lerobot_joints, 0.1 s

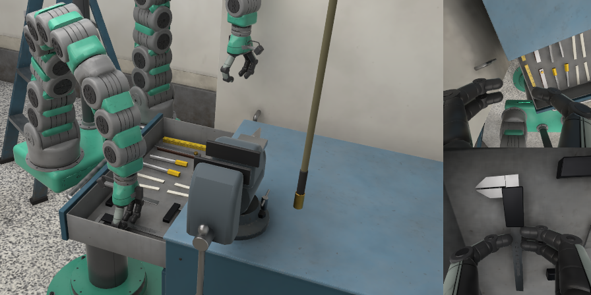R joints 6 7 6 27 -15 17 -113, 525 -302 5, 0 0 -100, -38 93 0, 10, tips 0 -15 130, 12 12 131, -12 12 131. L joints -1 1 -1 21 1 31 89, 460 202 260, 1 0 -100, -3 -100 0, 42, tips 0 30 130, 12 -29 131, -12 -29 131. Camera 1395 -989 917, -54 66 -52, 75 66 6
{"right_j1.pos": 6.3, "right_j2.pos": 6.9, "right_j3.pos": 6.1, "right_j4.pos": 27.2, "right_j5.pos": -15.0, "right_j6.pos": 17.2, "right_j7.pos": -113.5, "right_grip.pos": 8, "right_thumb_x.pos": 0.0, "right_thumb_y.pos": -14.9, "right_thumb_z.pos": 129.9, "right_index_x.pos": 11.5, "right_index_y.pos": 12.0, "right_index_z.pos": 130.8, "right_middle_x.pos": -11.5, "right_middle_y.pos": 12.0, "right_middle_z.pos": 130.6, "left_j1.pos": -0.8, "left_j2.pos": 0.6, "left_j3.pos": -0.6, "left_j4.pos": 21.2, "left_j5.pos": 1.1, "left_j6.pos": 31.0, "left_j7.pos": 89.1, "left_grip.pos": 33, "left_thumb_x.pos": 0.0, "left_thumb_y.pos": 30.1, "left_thumb_z.pos": 129.5, "left_index_x.pos": 11.5, "left_index_y.pos": -28.6, "left_index_z.pos": 131.2, "left_middle_x.pos": -11.5, "left_middle_y.pos": -28.6, "left_middle_z.pos": 131.1}

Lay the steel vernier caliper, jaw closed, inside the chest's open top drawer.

{"right_j1.pos": 6.4, "right_j2.pos": 7.0, "right_j3.pos": 6.1, "right_j4.pos": 27.3, "right_j5.pos": -15.0, "right_j6.pos": 16.9, "right_j7.pos": -113.4, "right_grip.pos": 0, "right_thumb_x.pos": 0.0, "right_thumb_y.pos": -8.9, "right_thumb_z.pos": 125.7, "right_index_x.pos": 11.5, "right_index_y.pos": 7.0, "right_index_z.pos": 128.8, "right_middle_x.pos": -11.5, "right_middle_y.pos": 8.1, "right_middle_z.pos": 128.6, "left_j1.pos": -0.8, "left_j2.pos": 0.6, "left_j3.pos": -0.6, "left_j4.pos": 21.2, "left_j5.pos": 1.1, "left_j6.pos": 31.0, "left_j7.pos": 89.1, "left_grip.pos": 33, "left_thumb_x.pos": 0.0, "left_thumb_y.pos": 30.0, "left_thumb_z.pos": 129.6, "left_index_x.pos": 11.5, "left_index_y.pos": -28.7, "left_index_z.pos": 131.1, "left_middle_x.pos": -11.5, "left_middle_y.pos": -28.7, "left_middle_z.pos": 131.0}
